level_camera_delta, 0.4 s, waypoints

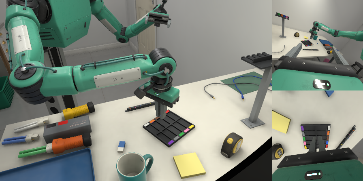R 60 452 544, 0 100 7, -76 -5 64, 8. L 97 265 1070, -15 7 -99, -97 -20 14, 110. Camera 542, -3 54 84, 100 6 0

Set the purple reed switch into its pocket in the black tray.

R495504505502583513501 L500500500500500500500
